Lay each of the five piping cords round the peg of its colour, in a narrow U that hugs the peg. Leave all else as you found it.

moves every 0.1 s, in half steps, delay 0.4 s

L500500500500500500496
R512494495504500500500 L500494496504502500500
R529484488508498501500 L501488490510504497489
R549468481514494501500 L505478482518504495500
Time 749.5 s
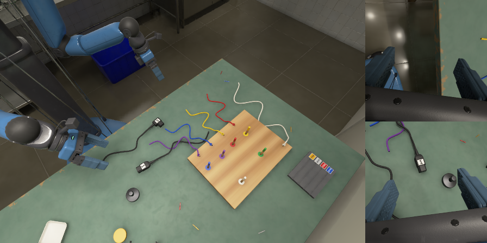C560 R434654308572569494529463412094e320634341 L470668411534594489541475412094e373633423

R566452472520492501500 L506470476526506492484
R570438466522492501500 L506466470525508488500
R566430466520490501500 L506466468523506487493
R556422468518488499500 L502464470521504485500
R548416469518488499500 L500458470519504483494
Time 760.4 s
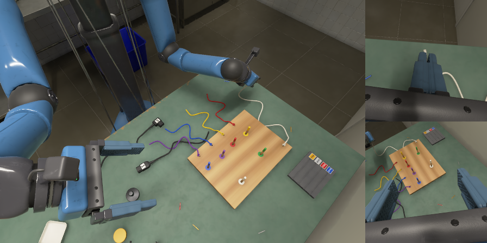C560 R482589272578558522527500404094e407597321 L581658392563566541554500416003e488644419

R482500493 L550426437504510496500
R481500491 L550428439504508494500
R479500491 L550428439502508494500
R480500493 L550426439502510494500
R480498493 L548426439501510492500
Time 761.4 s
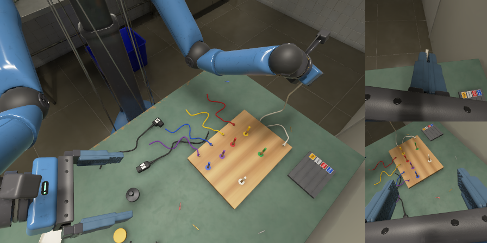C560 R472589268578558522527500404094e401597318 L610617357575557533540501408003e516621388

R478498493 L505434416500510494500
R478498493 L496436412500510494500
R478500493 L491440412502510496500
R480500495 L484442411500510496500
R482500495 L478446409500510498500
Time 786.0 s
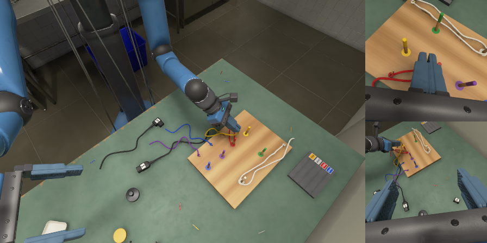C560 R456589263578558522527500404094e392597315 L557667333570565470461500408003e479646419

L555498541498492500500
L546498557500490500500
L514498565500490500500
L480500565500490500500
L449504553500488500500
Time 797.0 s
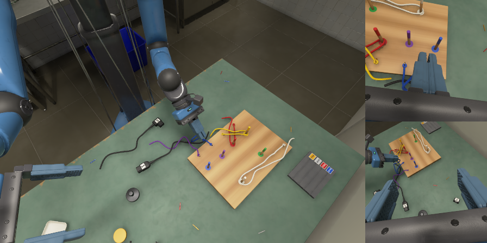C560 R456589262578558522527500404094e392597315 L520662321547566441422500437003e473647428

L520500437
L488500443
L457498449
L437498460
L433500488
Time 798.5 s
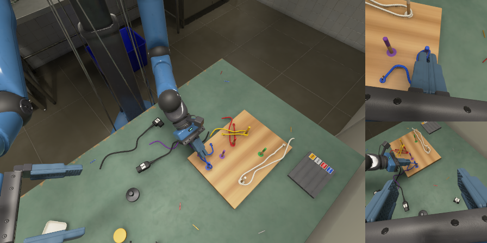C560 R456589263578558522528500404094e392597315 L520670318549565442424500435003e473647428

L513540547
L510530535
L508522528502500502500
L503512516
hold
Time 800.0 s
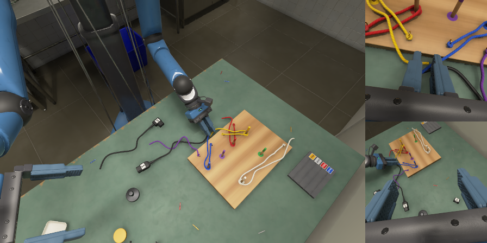C560 R456589263578558522528500404094e392597315 L528685341549567444425500434023e465646447

L493478512500490500500
L481456523500480500508
L465450524500474500500
L453452519500468500515
L438466504500466500500
L427484489500464498500
L421494481500464498500
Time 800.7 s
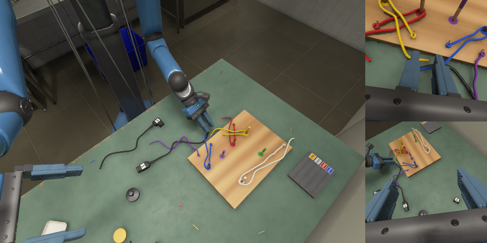C560 R456589263578558522527500404094e392597315 L522676346557567452436500423023e466645450

L416496477500464500500
L416498477500464500500
L418500477500464500500
L429500480502470500500
L447498485502476500500
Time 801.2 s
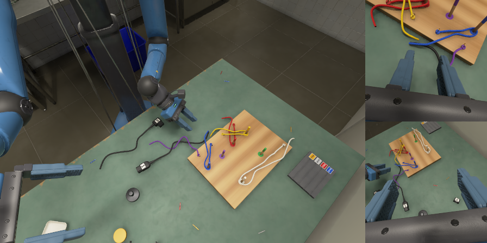C560 R456589262578558522527500404094e392597315 L501672342570566474466500406038e472647438

L472500494
L490500499
hold
hold
L516514495500494498487
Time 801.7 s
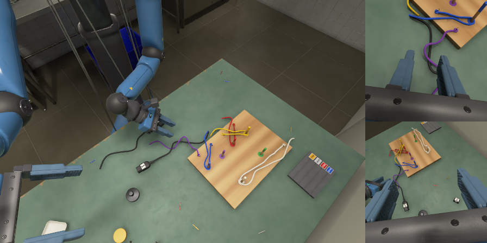C560 R455589262578558522527500404094e392597315 L487672338575565490486500401038e467646420

L529530490500490496500
L535536488500490496500
L533536490500490496500
L528532494500492496500
L518526497498494498500
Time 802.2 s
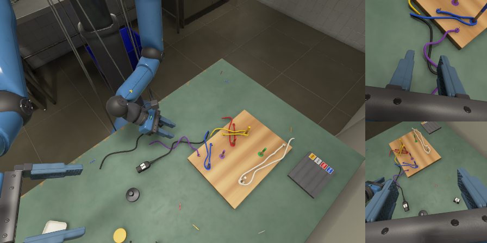C560 R456589263578558522527500404094e392597315 L490675337576564493490500401038e467646418

L512522499498496498500
L510518501500496498500
L506512502
hold
hold
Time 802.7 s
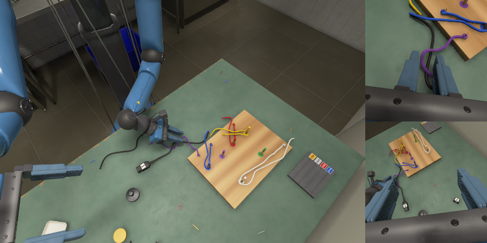C560 R456589263578558522527500404094e392597315 L497684336579562498498500400025e468645415

L500498500500500500475
hold
hold
hold
hold
hold
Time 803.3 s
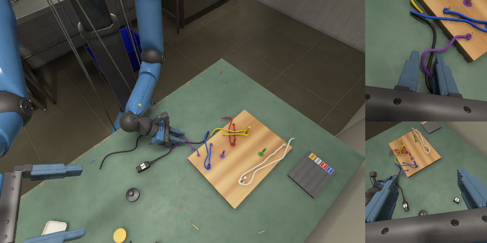C560 R456589263578558522527500404094e392597315 L498685336579561499499500400025e468645414

hold
hold
L503490478500506500500
L503480456500514502500
L503478446500514502500
L498484442500512502500
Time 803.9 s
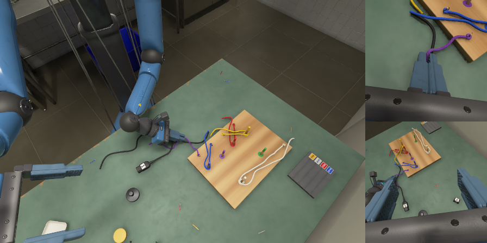C560 R456589263578558522527500404094e392597315 L498685336579561499499500400004e468645414

L494490440500510502500
L492496440498508502500
L494500442498506500500
L498502442500504500500
L506502441500504502500
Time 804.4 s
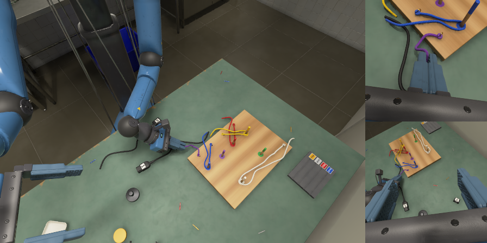C560 R456589262578558522527500404094e392597315 L498681319577563490487500401004e467642405

L516502443500504502500
L527504446500504502500
L533504452
L540502463498502502500
L542502473
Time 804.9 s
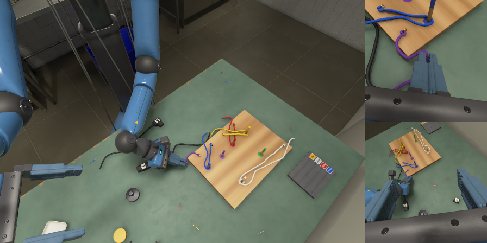C560 R456589263578558522527500404094e392597315 L499682304576563488483501401004e465636391

L541502481500498502500
L539500486500496500500
L533500490500494500500
L530498492
L516498495500498500500
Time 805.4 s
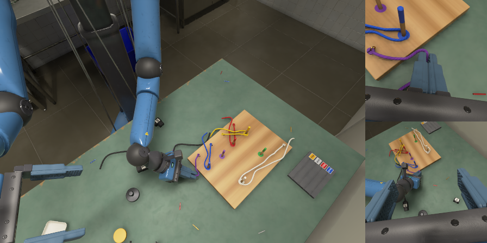C560 R456589263578558522527500404094e392597315 L511683294575564487483500401004e469630381

hold
L500498500
hold
L500500500500500500519
hold
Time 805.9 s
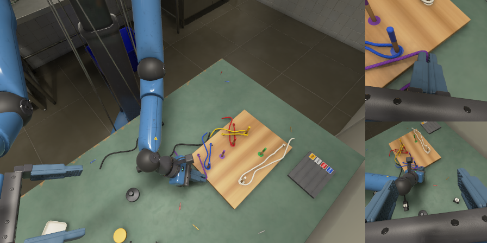C560 R456589262578558522527500404094e392597315 L516683293576564490486500401004e472628377

hold
hold
hold
hold
hold
hold
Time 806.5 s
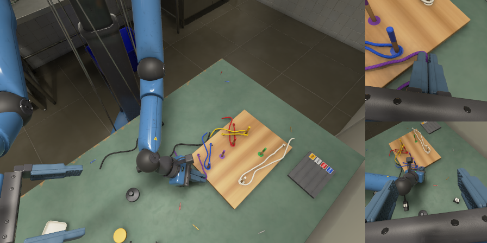C560 R456589262578558522527500404094e392597315 L516683293576564490486500401020e472628377

L484478503500510500500
L466456506500520500511
L453450515500526500500
L448454529500530500519
L445472548500532500500
L444492564500534500500
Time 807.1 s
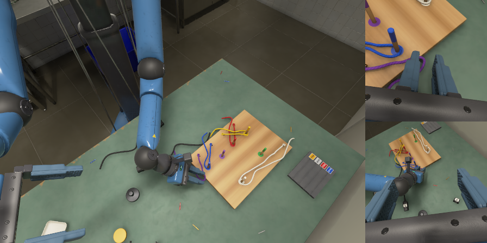C560 R456589262578558522527500404094e392597315 L512678293575565484479500402023e470631382

L446502571500534500500
L446504573500534500500
L445506576500536500500
L444506574500536500500
L454506563502530500500
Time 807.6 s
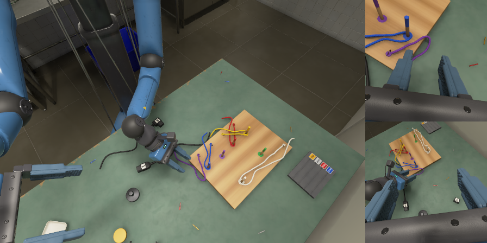C560 R456589263578558522528500404094e392597315 L496672309564565460447500415042e468643408

L465504546502522500500
L479504523500512502500
L494502506
L500500500500500500500
hold
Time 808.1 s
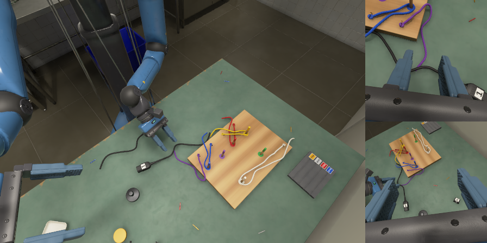C560 R456589263578558522528500404094e392597315 L483674326551566444426500433042e472647434

L502502500500500500484
L511516487500504500500
L522530473500510500500
L530538464500514500500
L532540462500514500500
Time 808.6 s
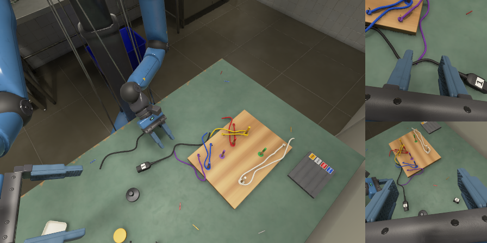C560 R456589262578558522527500404094e392597315 L483674325550566444425500433042e472647435

L524536470500512500500
L515530481500510500500
L509526487500508500500
L507520492
L504512496500502500500
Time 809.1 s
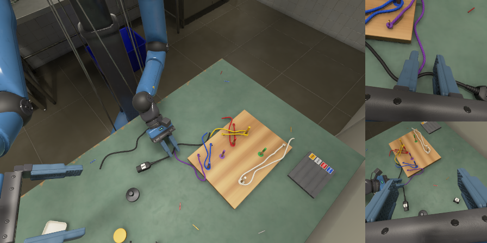C560 R456589262578558522527500404094e392597315 L491685316544566439418500442026e471647432

hold
hold
L500500500500500500474
hold
hold
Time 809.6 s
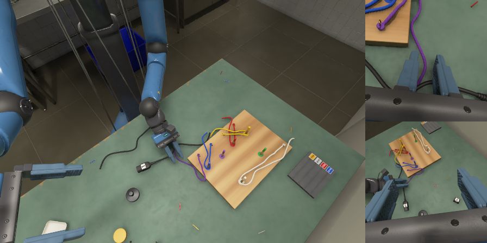C560 R456589263578558522527500404094e392597315 L492689315542566437417500445026e471647431

hold
hold
hold
hold
hold
L503492478500498500500
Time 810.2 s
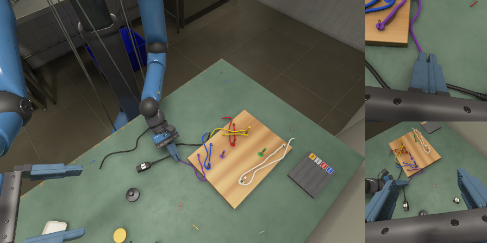C560 R456589263578558522527500404094e392597315 L492689315542566437417500445004e471647431

L503484458500496500500
L492468464500496500500
L477452483500494500500
L464440506500494500500
L458440531500492500500
L453452557500492500500
L453464575502492500500
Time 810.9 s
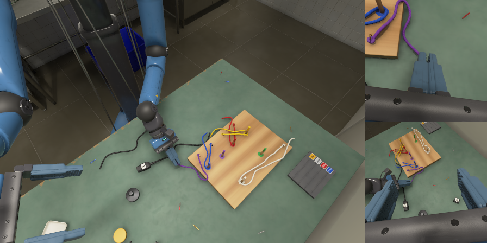C560 R456589262578558522527500404094e392597315 L490682308544566439419500442004e471647424

L451472583502490502500
L451474585502490502500
L453474585502490502500
L459476579502490502500
L478480560
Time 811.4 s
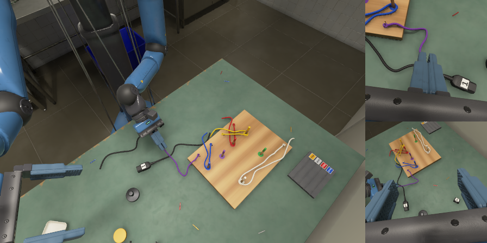C560 R456589263578558522528500404094e392597315 L476668326548567443424500435004e471647432

L500486538502496500500
L531494508502494500500
L557502480500492500500
L576506463498492500500
L587506456498492498500
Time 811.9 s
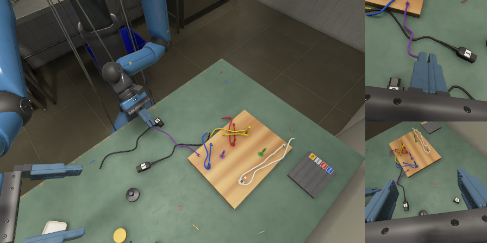C560 R456589263578558522528500404094e392597315 L469663342551568447428500431004e475647440

L591506454498492498500
L591506454498490498500
L593506456498490496500
L594506458500492496500
L594506460498492498500
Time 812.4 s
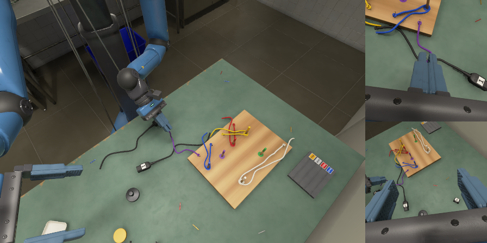C560 R456589262578558522527500404094e392597315 L493665331555568451434500425004e472647437

L594504458498490498500
L589504450498490496500
L582502441498492496500
L574500433498492498500
L566498432498492498500
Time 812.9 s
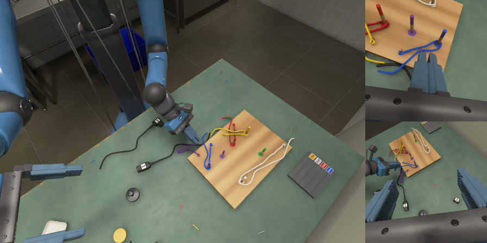C560 R456589263578558522527500404094e392597315 L516666321560566455441500419004e473647424

L559498448498492498500
L552498471500494498500
L548498501500496498500
L543498521498496498500
L527498518
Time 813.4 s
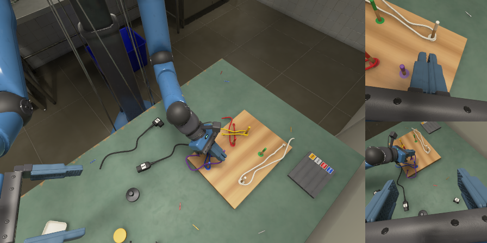C560 R456589262578558522527500404094e392597315 L537667304565564460448500415004e479642404

hold
hold
hold
L498500500
L502500504
